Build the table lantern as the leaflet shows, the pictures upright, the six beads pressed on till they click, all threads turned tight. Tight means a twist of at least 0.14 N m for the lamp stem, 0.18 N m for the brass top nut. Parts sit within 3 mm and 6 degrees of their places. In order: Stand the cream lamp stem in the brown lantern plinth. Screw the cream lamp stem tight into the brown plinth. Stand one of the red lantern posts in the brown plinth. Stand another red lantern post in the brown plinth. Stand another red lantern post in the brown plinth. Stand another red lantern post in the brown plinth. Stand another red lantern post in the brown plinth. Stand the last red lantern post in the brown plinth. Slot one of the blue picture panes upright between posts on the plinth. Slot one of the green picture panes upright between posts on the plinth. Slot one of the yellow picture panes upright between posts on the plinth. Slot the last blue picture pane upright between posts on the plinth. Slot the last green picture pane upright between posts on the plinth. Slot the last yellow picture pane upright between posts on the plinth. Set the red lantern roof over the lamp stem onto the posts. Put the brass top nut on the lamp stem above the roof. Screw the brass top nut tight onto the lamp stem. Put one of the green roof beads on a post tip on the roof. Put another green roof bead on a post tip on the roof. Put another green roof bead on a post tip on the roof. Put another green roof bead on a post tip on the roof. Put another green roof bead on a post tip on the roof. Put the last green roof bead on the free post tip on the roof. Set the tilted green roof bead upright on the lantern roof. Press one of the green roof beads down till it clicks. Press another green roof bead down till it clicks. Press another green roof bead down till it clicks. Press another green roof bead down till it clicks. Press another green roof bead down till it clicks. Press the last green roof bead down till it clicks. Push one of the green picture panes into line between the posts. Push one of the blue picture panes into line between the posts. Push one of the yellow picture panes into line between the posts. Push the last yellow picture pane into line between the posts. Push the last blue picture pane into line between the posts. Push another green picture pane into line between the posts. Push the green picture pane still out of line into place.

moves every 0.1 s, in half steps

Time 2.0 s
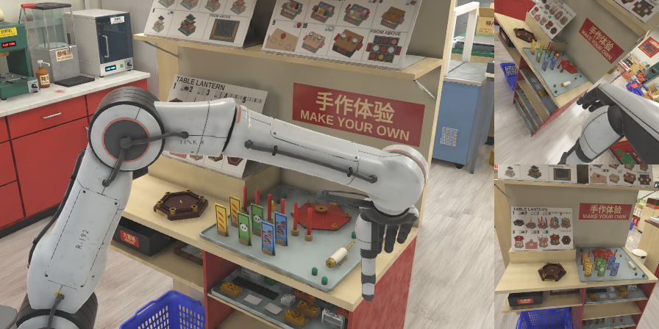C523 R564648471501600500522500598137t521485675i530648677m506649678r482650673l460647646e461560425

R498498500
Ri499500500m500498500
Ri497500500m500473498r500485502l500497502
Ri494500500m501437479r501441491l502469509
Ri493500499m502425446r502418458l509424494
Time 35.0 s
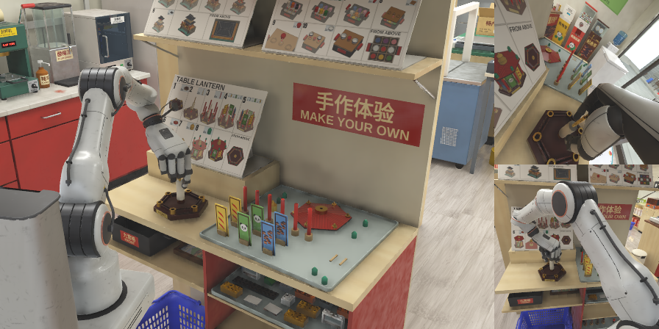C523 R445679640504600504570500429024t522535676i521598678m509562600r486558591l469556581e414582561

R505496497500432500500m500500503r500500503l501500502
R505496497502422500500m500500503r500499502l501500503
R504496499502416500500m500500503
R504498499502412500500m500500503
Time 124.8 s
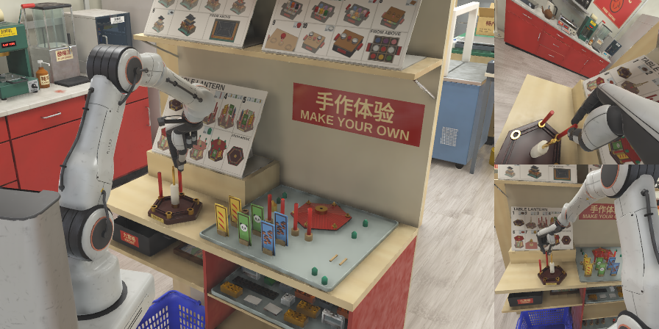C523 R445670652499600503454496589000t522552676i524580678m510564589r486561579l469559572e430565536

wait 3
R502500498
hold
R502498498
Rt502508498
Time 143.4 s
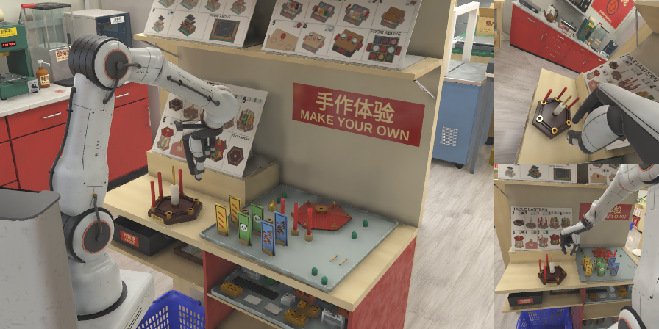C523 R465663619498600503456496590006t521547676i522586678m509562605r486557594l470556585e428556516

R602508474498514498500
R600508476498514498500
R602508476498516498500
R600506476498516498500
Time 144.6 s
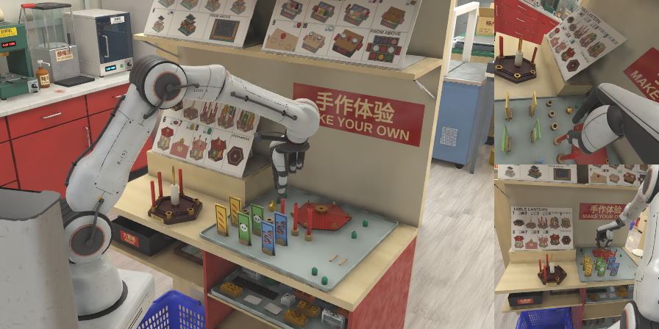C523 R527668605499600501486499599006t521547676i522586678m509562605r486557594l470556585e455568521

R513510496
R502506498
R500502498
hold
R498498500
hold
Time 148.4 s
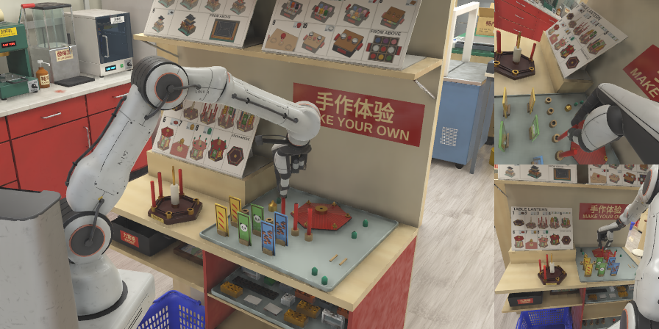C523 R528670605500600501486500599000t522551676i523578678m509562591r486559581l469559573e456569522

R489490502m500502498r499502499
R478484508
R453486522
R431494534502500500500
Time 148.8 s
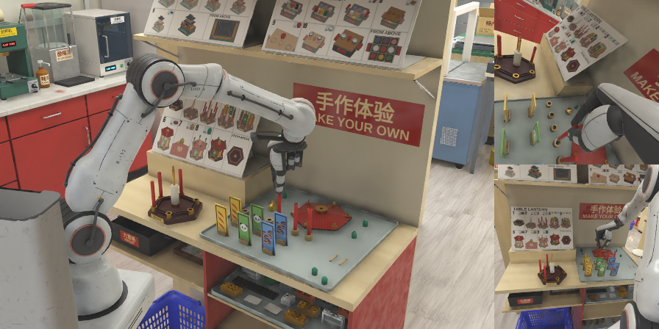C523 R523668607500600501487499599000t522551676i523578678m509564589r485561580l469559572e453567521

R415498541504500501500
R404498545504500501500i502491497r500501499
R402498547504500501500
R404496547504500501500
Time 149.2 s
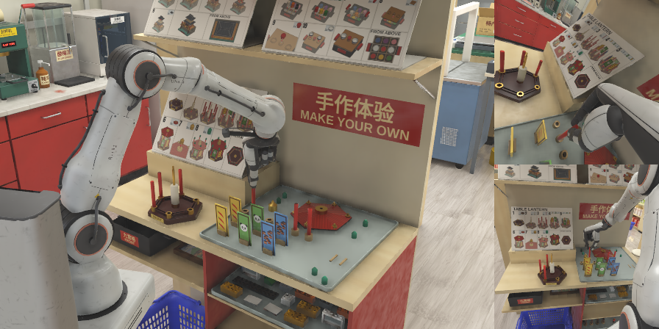C523 R503668617500600503487497599000t522551676i524578678m509564589r485561579l469559572e443562521

R404496547504500501500
R404496545504500501500
R402498545506500501500
R404498545
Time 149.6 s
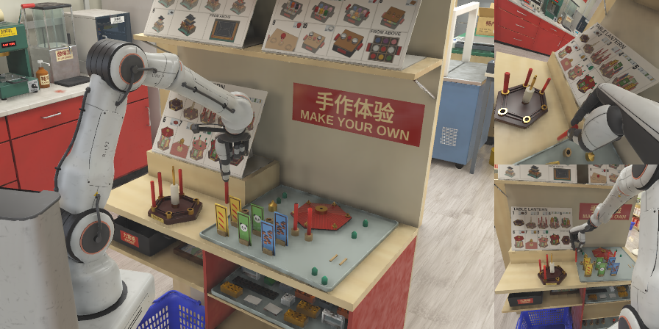C523 R482667628500600506487494599000t522551676i524578678m509564589r486561579l469559572e434559521

R406498545504500501500
R408498546506500501500
R422498538
R440498527
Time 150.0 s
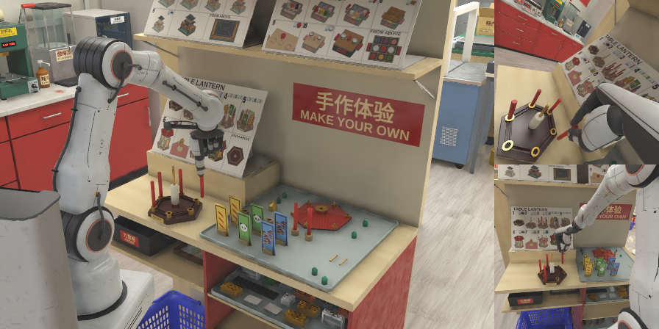C523 R462667639500600508487492599000t522551676i524578678m509564589r486561579l469559572e428558522

R467506514
R487516504
R498514500
R500506498
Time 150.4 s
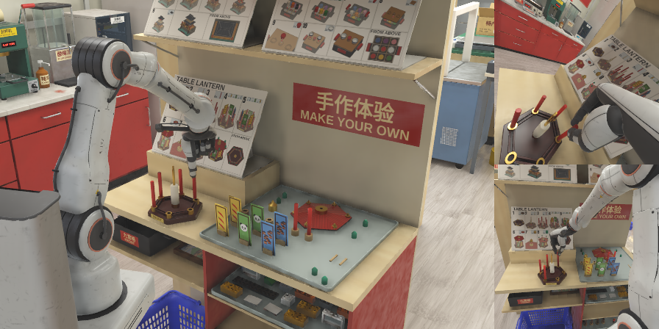C523 R458670641500600508487492599000t522551676i524578678m509564589r486561579l469559572e427558523

R500500498504500501500
R500498498
hold
hold
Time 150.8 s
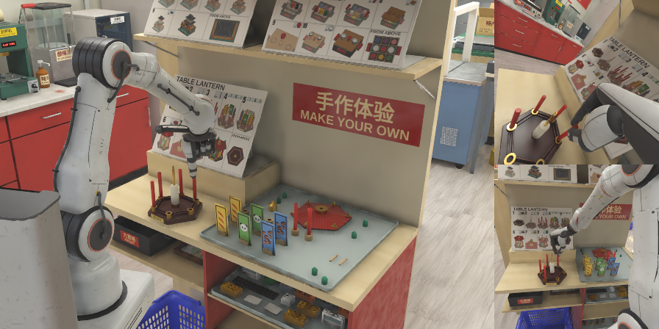C523 R458670641499600510487490599000t522551676i524578678m509564589r486561579l469559572e427558523

hold
hold
R502498498
R503498496
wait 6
R500500498
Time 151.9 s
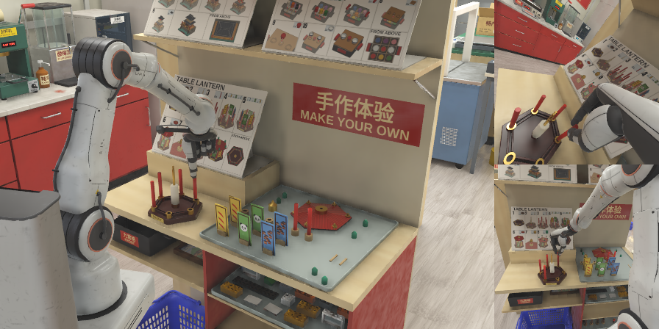C523 R458670641499600510487490599000t522551676i524578678m509564589r486561579l469559572e427558523

R502504498t502509498
R502508498
R500508498
R498508498
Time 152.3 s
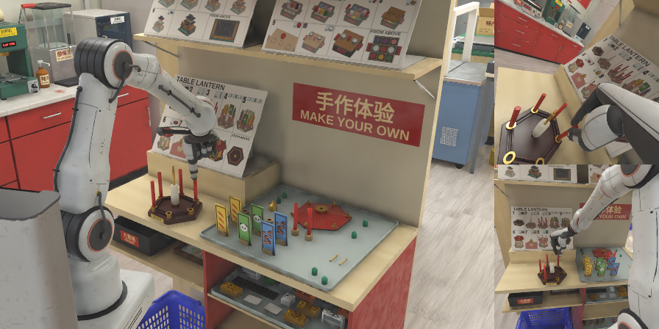C523 R458672641499600510487490599000t522551676i524578678m509564589r486561579l469559572e428559524

R498510498
R500498498
Rt500508498i501491497
hold
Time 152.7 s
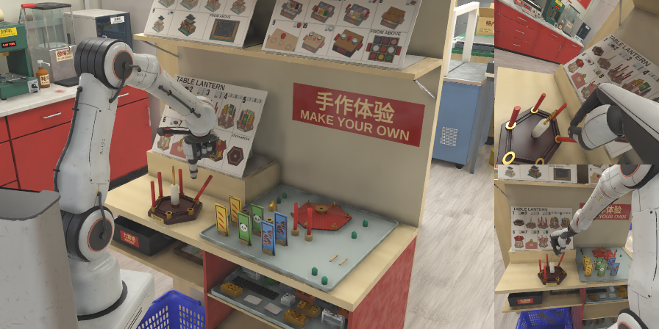C523 R458672641499600510487490599000t523556675i524573677m509564589r486561579l469559572e428559524

hold
Rt500506498i501494498
hold
R498496498t500505498
R499488496t499499501i499501501m500498517r500496515l501496513
R499484496t499500501r501496515
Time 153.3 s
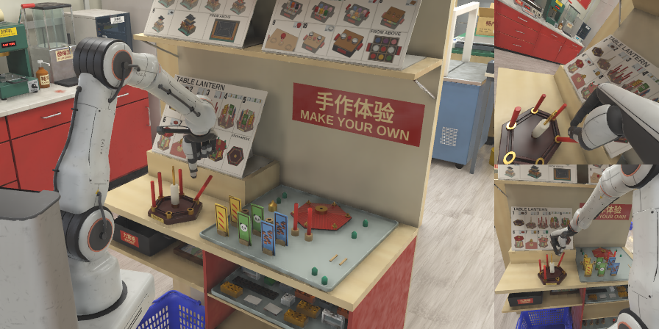C523 R458671641499600510487490599000t522555676i524574678m509562599r486558588l469556580e427559523

R500488498t499501501
Rt499504500i500499500r500500502
Rt500505500
Rt500503499i500497499m500500499l500500499
Rt501503499i501495499m500500497r500500497l501500497
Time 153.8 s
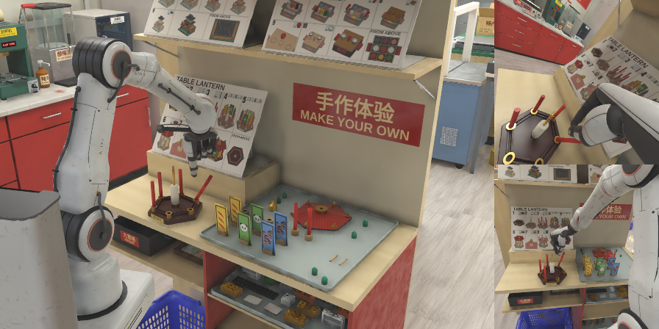C523 R458670641499600510487490599000t521557677i523575678m509562605r486557594l470555585e427558523

Rt500503499i501494499m500499495r500500496l501501496
Rm500500495r500500496l501501496
Rt500505499m500500496r500501496l500501497
Rt500505499i500498499
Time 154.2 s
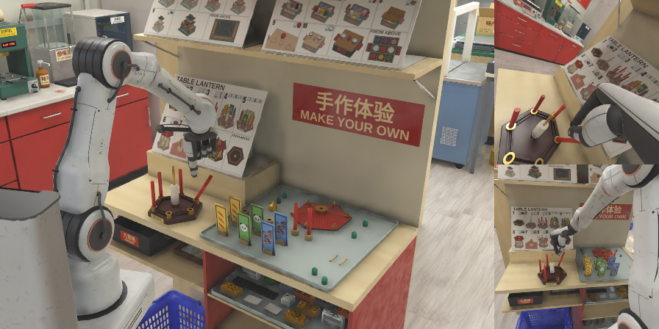C523 R458670641499600510487490599000t521555677i524573678m509562599r486557589l470557580e427558523

Rm499500500r500501500l501500500
Rt500504499i500501500m500500502r499500502l501499502
Rt500504499i500503501m500500504r499500504l500499503
Rm500500504l500499503
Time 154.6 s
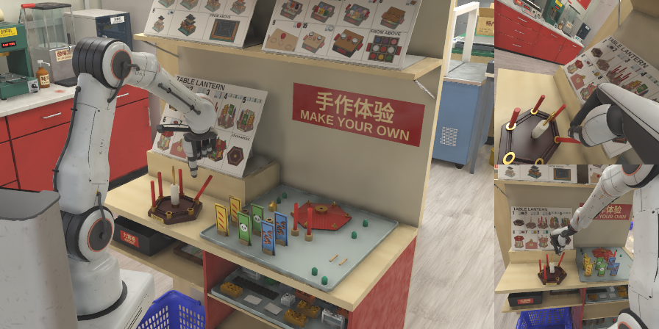C523 R458670641499600510487490599000t521555678i524572678m509562601r486557590l470556581e427558523

Rm500500504r500500503l500500503
Rt500505498i500499499m500500502r500500501l501500501
Rm500499500
Rm500500499
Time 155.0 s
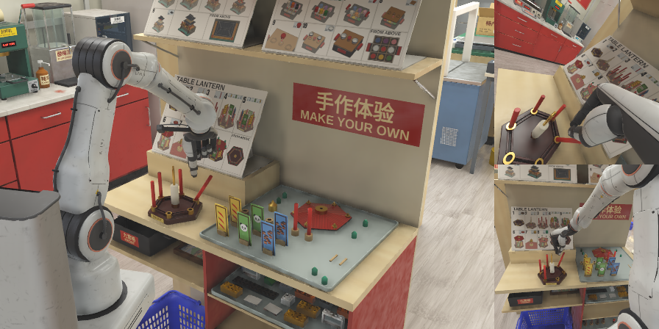C523 R458670641499600510487490599000t521555677i524572678m509562604r486557592l470556584e427558523

Rt500504499i500501500
hold
Ri500502500m500500501
Rt500504499
Ri500503501
Rr500500501
hold
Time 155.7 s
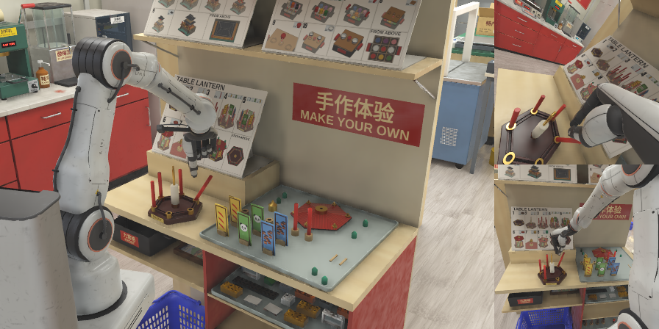C523 R458670641499600510487490599000t521555677i524574679m509562604r486557593l470556584e427558523

Rt500505498i500499499m500500499r500500499
Rm500500498r500500498l500500499
Rm500500497r500500497l500500498
Rt501504499i500502500m500500499r500500499l500500499
hold
Rt500504499
hold
Ri500503500
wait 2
Rt500504498
Ri500503500
hold
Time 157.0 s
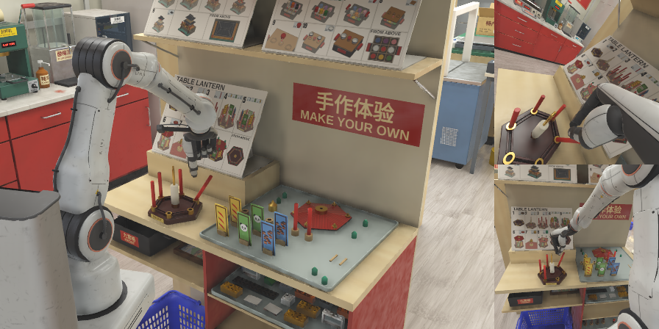C523 R458670641499600510487490599000t521554676i525571678m509562602r486557591l469556582e427558523

Rt500505499i500502500m500500499r500500499l501500499
R500496498m500500498r500501498
R504490499497500504500t500501499i499507501m500500499r500500499
R510484500497502507500t500492499i498516502m500500503r500500502l500500502
R522488500495504513500t500487499i499514500m500500505r500500503
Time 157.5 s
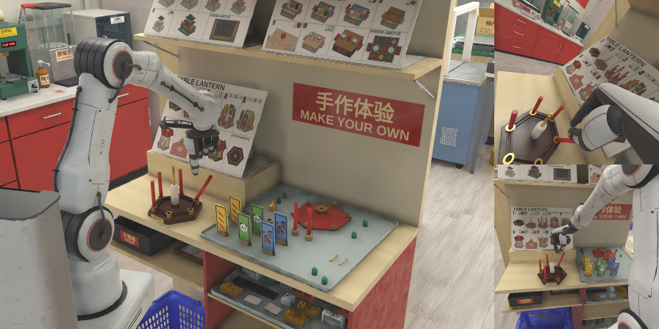C523 R460668641495600508488491599000t521550676i524580680m509562603r486557591l470556582e428559523

R535494500494504519500t500489500i497519501r500500503l500500503
R544498502493506527500i498508499r500500502
R548498503490506531500t500500501
R549498501490506531500i500499499
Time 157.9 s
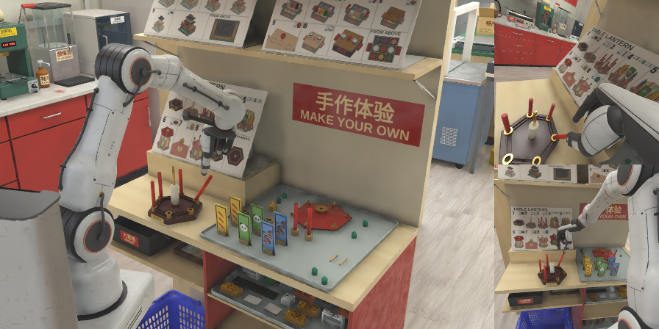C523 R468667641475597502493496600013t521542676i522590678m509562606r486557593l469556585e436563530

R543498500493506527500
R531500500494506519500
R516502499496504511500t501501500
R506502499
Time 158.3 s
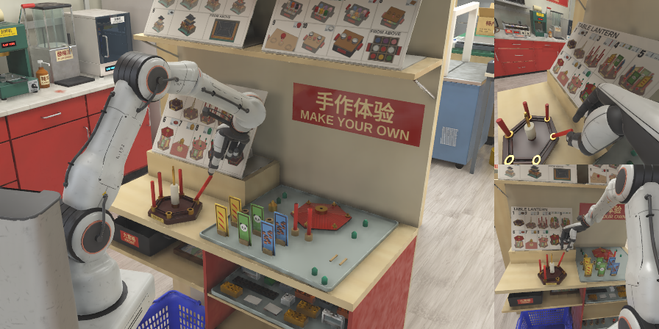C523 R474668642463593499497500600012t521543677i522590678m509562606r486557594l469556585e444569535

Rt500501500
R500498498500500500500t500501500
hold
hold
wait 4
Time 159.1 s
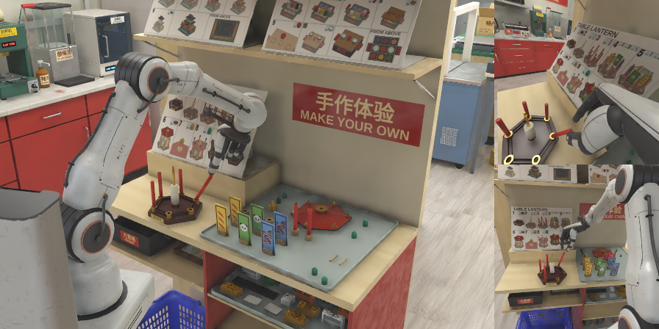C523 R474668642463593499497500600011t521544677i522590678m509562606r486557594l469556585e445569535

R498510500502498502500
R498522502501494506500
R496530501499494506500
R492528499
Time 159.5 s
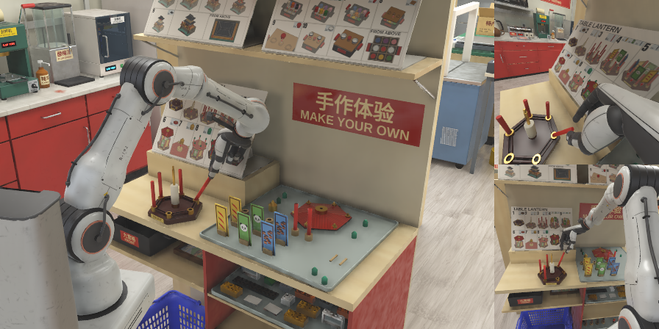C523 R473672642460592498494500600011t521544677i522590678m509562606r486557594l469556585e447572538

R489524496
R488518498502500500500
R494510499
hold
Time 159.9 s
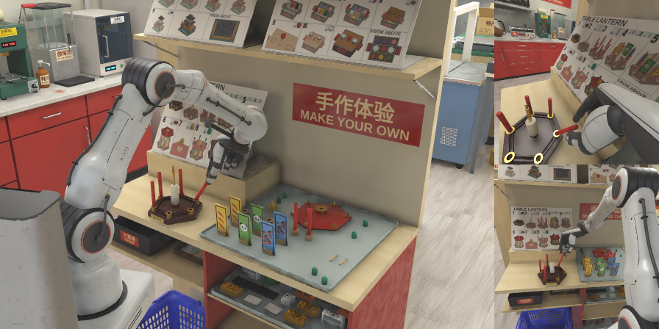C523 R471677642460591498493499600011t521544677i522590678m509562606r486557594l469556585e448573539

hold
R498498498t500503500i500499500
Rt500505500i500497500
Rt500505500
Rt500504500i500497500
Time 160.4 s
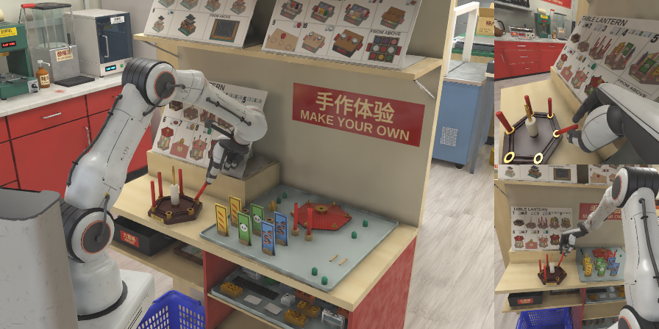C523 R471677642460591498494499600005t522549677i522588678m509562606r486557594l469556585e448573539

Rt500504500i500497500
Rt500504500i500497500
Rt499504500i500497500
Rt499504500i500497500
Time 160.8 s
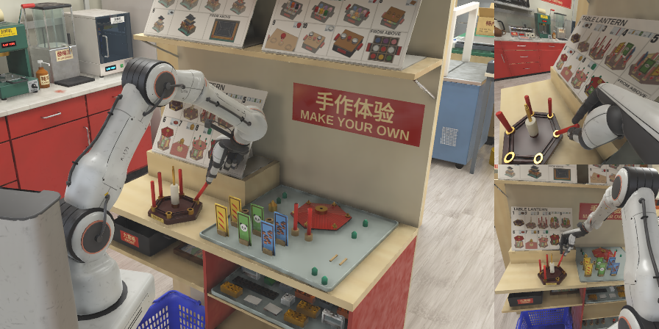C523 R471677642460591498493499600000t521553677i522584679m509562606r486557594l469556585e448573539

Rt500504500i501496500
Rt500501500i500499500
Rt501505498i501495498m500500498r500500499l501500499
Rt501508497i501492497m500499495r500500496l501500496
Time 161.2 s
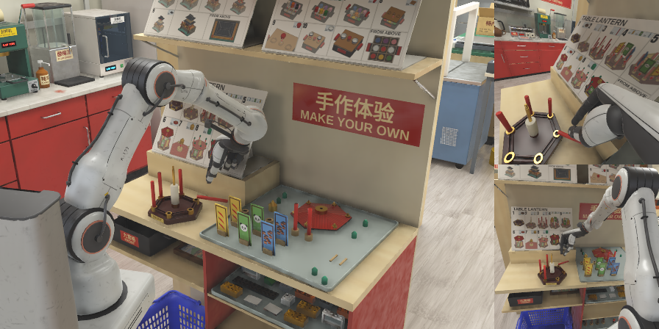C523 R471677642460591498493499600000t521557676i523581678m509562605r486557593l470556584e448573539

Rt500501500i500499500m500500501r500500501l501500500
R496496497501500496500t500500501i500500501m500500502l500500502
R492494499500500492500i500499501
R484490497501500486500i500496500
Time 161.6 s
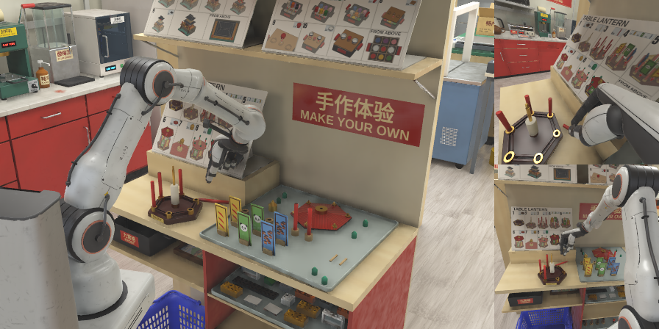C523 R471676642462593498494500600000t521559676i523579678m509562605r486557594l470556585e446571538

R480488496502498480500t500501500i500495500
R474488495500498476500i500498499r500500499
R470488496501500472500t500505499i501496499m500500498r500500497l500500498
R468490496502500470500m500500496r500500496l501500496
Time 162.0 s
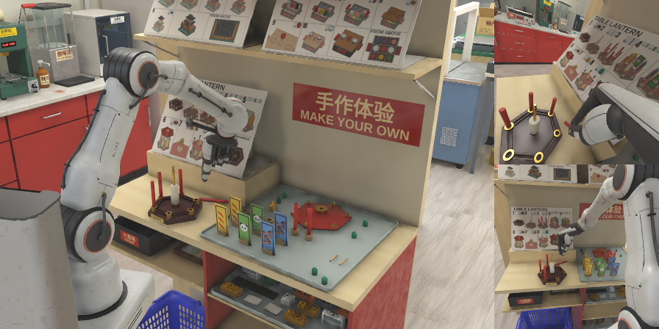C523 R467674642479598499493500600000t521559677i523577678m509562605r486557593l470556584e438565533

R470492496502500470500m500500495r500500496
R470494496502500470500i500495498m500500496r500500496l501501497
R470494496501498472500m500500496r500501497l500501497
R472496497501498474500r500501497
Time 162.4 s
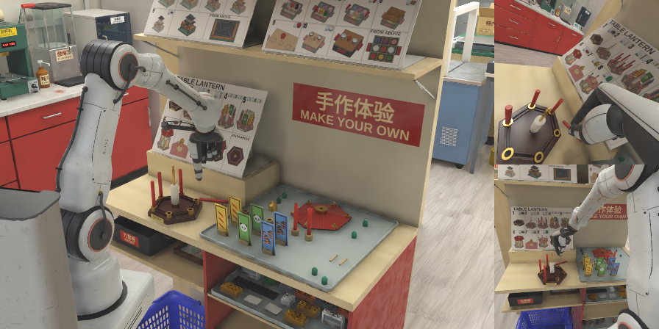C523 R462673641501600500493500600000t521559677i523576678m509562599r486558588l470557579e428560527

R478498496502500478500
R484498497501500484500i501496499
R488498498500500490500
R494500497501500496500i501496499
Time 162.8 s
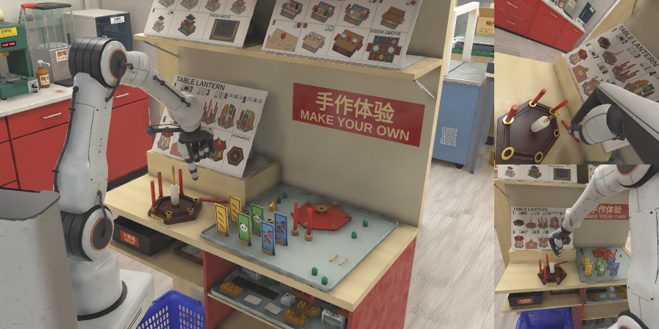C523 R458673641514599501493500600000t521559677i523577679m509562597r486558586l470557578e424558524

hold
hold
Ri500496499
hold
hold
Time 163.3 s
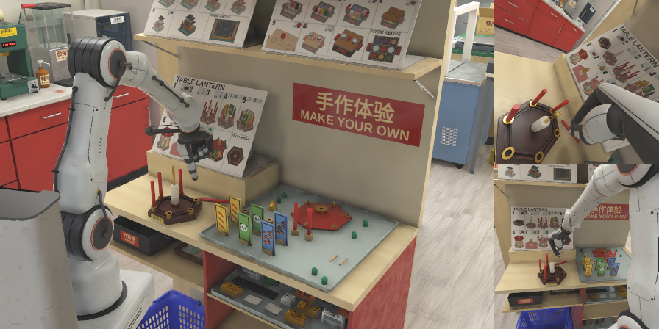C523 R458673641514599501493500600000t521559677i523577679m509562597r486558586l470557578e424558524

R500488498500502500500t500503498
R502482500502508502500i501497498
R504488503503518505500i501497499
R505500505503526507500
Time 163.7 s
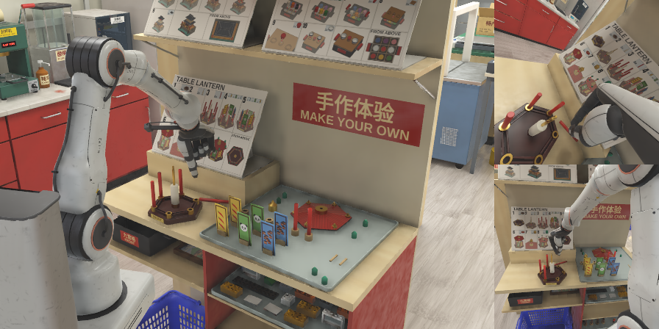C523 R459671642511599501503498600000t521559676i524577678m509562597r486558586l470557578e423558523

R507506507504530509500
R509506508504534511500
R509506506504536509500
R509506506506536509500
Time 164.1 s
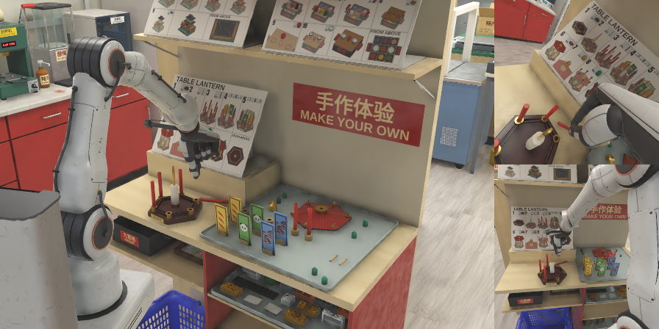C523 R460673644504600503529496596000t521559676i524577679m509562597r486558586l470557578e423558525

R507506505506536509500
R507506505504536509500
R509506508504534509500
R509506508504536509500
